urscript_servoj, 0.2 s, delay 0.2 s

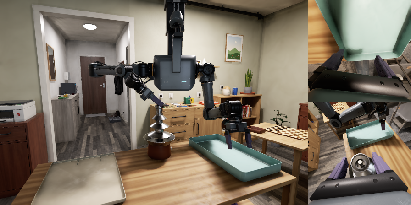R joints 88 73 -92 131 -47 29 -122, 343 -138 332, -13 76 -64, 99 17 0, 73. L joints 5 4 -1 108 3 -95 -2, 509 275 123, 31 6 -95, -2 100 5, 94. Torso joints 440. Base. Camera 1298 -196 473, -99 3 -14, 3 100 0
servoj([1.5417, 1.2823, -1.6028, 2.2854, -0.8229, 0.5053, -2.1364]) # right
rq_move(57) # right
servoj([0.0872, 0.0638, -0.0095, 1.8849, 0.0511, -1.6618, -0.0280]) # left
rq_move(0) # left
set_torso([0.440])
set_base([0.000, 0.000, 0.0000])

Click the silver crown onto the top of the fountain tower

servoj([1.6370, 1.3895, -1.5259, 2.2234, -0.9787, 0.7082, -2.2028]) # right
set_base([0.000, 0.000, 0.0001])
